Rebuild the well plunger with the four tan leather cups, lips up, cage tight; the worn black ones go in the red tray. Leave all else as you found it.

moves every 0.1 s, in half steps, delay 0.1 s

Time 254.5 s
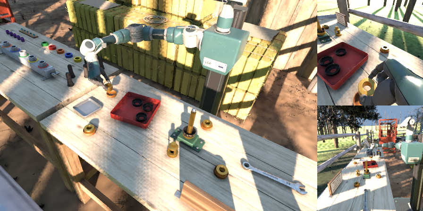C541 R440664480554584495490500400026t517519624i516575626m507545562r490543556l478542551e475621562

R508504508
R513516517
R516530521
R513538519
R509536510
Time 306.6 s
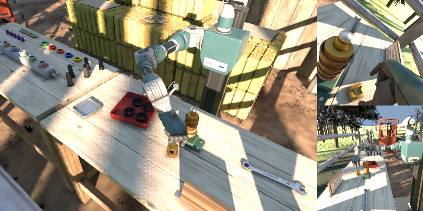C541 R526659385501600501573500431044t515506624i515587626m506543574r490541566l478539559e492622480

hold
hold
Rt500499500i500501500m500500501
Rt500496501i501506501m499501512r500499505l501499502
Rt500489500i504512500m498513533r500500523l502497513
Rt500485499i505515499m498544546r497524549l499509538
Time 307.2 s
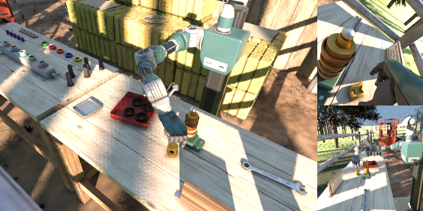C541 R526660386500600500573500432049t515503625i515592626m506543583r490539570l479538561e492623480

Rt500487498i505512498m499557535r497556548l493542546
Rm500545515r498557528l491562528
Rm500524501r501541505l495552503
Rr501519498
Rl500510495
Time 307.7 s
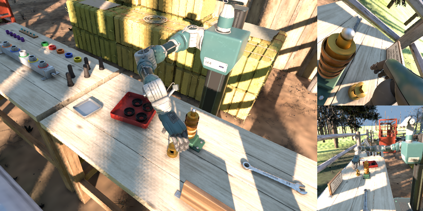C541 R526660386500600500573500432096t515488623i521606624m504605625r488602623l472598605e492623480

Rm500501500
hold
R502506499t500510501i500494501m500493500r500494500l501495503
R502516501t500516501i500489501m500487500r500488500l501491504
R502526501t500515501i500488501m500487501r500488500l501491504
